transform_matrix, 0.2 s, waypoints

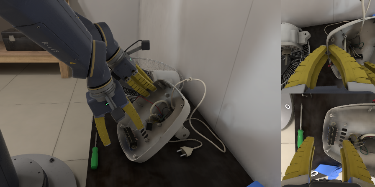R 453 -39 75, 33 9 -94, 91 23 34, 81. L 546 93 146, 71 6 -70, 6 -100 -2, 0. Camera 449 -473 432, 10 88 -46, 99 -8 5
right matrix: -0.251 0.911 0.327 0.453 0.968 0.235 0.088 -0.039 0.003 0.339 -0.941 0.075; gripper: 0.081
left matrix: 0.705 0.056 0.707 0.546 0.022 -0.998 0.057 0.093 0.709 -0.025 -0.705 0.146; gripper: 0.000

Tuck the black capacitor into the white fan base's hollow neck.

right matrix: -0.251 0.909 0.334 0.468 0.968 0.236 0.086 -0.035 0.000 0.345 -0.939 0.050
left matrix: 0.707 0.049 0.705 0.546 0.015 -0.998 0.054 0.093 0.707 -0.028 -0.707 0.146
